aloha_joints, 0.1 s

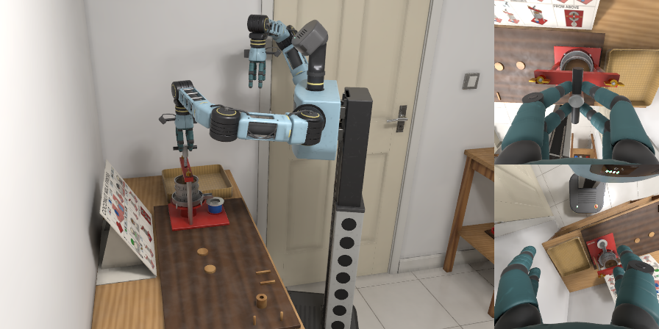R joints 152 43 -99 113 -35 103 163, 281 -131 526, 0 0 -100, 0 100 0, 112, tips 19 -66 131, 19 66 131, -19 66 131, -19 -66 131. L joints 96 24 -86 79 -86 98 -12, 528 92 316, 0 0 -100, 38 -92 0, 8, tips 19 12 130, 19 -12 131, -19 -13 130, -19 11 131. Torso joints 776. Base. Camera 87 1698 967, 11 -91 -40, -99 -13 1
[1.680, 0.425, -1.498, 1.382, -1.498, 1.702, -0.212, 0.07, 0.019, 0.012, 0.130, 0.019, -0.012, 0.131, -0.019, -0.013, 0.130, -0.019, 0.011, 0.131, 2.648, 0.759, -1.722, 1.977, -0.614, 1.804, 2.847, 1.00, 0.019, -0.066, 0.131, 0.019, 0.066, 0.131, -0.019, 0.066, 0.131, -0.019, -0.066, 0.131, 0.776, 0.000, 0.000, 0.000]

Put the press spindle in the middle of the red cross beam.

[1.679, 0.428, -1.498, 1.388, -1.498, 1.701, -0.209, 0.00, 0.019, -0.001, 0.124, 0.019, 0.011, 0.120, -0.019, 0.010, 0.118, -0.019, -0.012, 0.119, 2.648, 0.759, -1.722, 1.978, -0.614, 1.804, 2.848, 1.00, 0.019, -0.066, 0.131, 0.019, 0.066, 0.131, -0.019, 0.066, 0.131, -0.019, -0.066, 0.131, 0.776, 0.000, 0.000, 0.000]
